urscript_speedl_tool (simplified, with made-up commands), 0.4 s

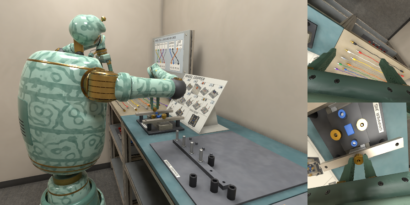R 7 296 1100, 0 100 0, -97 0 -23, 22. L -305 114 1269, 16 98 13, -65 0 76, 110. Base. Camera 388, 0 24 97, 100 0 0

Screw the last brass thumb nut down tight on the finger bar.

right: speedl(in_tool([0.000, 0.000, 0.000, 0.00, 0.01, 0.02]), a=5)
right: rq_move(169)
left: speedl(in_tool([0.000, 0.000, 0.000, 0.00, 0.00, 0.00]), a=5)
left: rq_move(0)
set_base([0.000, 0.000, 0.000])
